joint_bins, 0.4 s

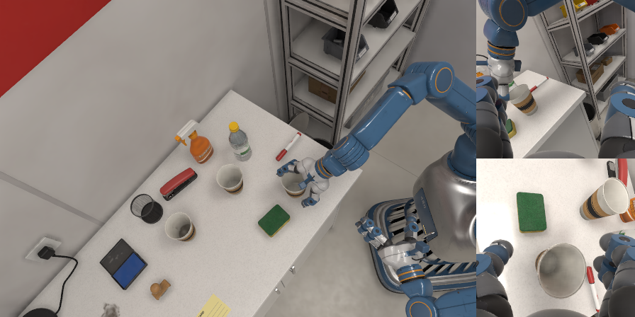R joints -2 39 36 75 112 -55 -72, 651 -38 1080, 65 4 -76, 43 -84 33, 92, tips 0 -58 116, 15 56 118, -15 56 118. L joints -2 14 -20 109 69 88 -55, 431 117 1129, 11 -99 -7, -94 -8 -32, 115, tips 0 72 116, 15 -71 117, -15 -71 117. Torso joints 70. Camera 685 332 2076, 12 -44 -89, -98 8 -17

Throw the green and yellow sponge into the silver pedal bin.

123 168 133 87 131 149 127 205 128 128 128 128 128 128 128 128 128 128 128 128 128 128 128 128 255 128 128 128 128 128 128 128 128 128 128
